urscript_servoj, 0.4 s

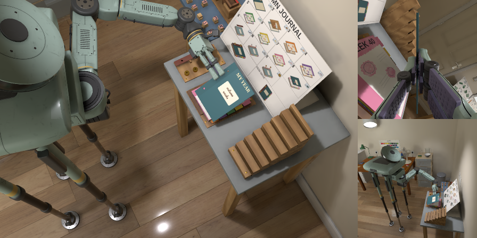R joints -90 92 108 104 -1 60 48, 670 82 905, 28 -95 -11, -47 -23 85, 2. Torso joints 618. Base. Camera 425 -567 2198, 5 37 -93, 98 -22 -3
servoj([-1.5723, 1.6128, 1.8762, 1.8068, -0.0249, 1.0415, 0.8350])
rq_move(250)
set_torso([0.618])
set_base([0.000, 0.000, 0.0000])

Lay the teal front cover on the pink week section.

servoj([-1.4755, 1.6516, 2.0475, 1.6586, -0.0984, 1.1297, 0.5169])
rq_move(255)
